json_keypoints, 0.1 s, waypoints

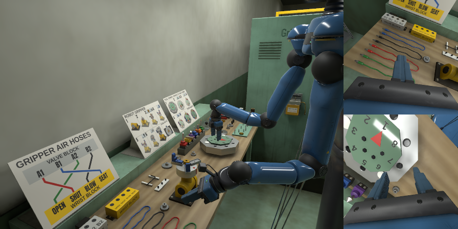R 492 -360 945, -3 -14 -99, -60 79 -10, 60. L 539 405 999, 82 5 -57, 5 -100 0, 0. Base. Camera 388 1111 1542, 26 -92 -29, -97 -26 -3
{"right": {"points": [494.6, -343.7, 1064.1, 515.5, -392.0, 949.1, 467.6, -328.7, 941.5]}, "left": {"points": [440.7, 399.6, 1068.3, 539.4, 395.1, 999.5, 538.3, 415.0, 999.5]}, "base": [0.0, 0.0, 0.000]}

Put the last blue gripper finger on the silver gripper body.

{"right": {"points": [474.8, -410.5, 1049.5, 502.1, -469.0, 940.7, 437.5, -423.6, 929.4]}, "left": {"points": [440.8, 399.8, 1068.0, 539.5, 395.2, 999.1, 538.5, 415.2, 999.2]}, "base": [0.0, -0.1, 0.000]}
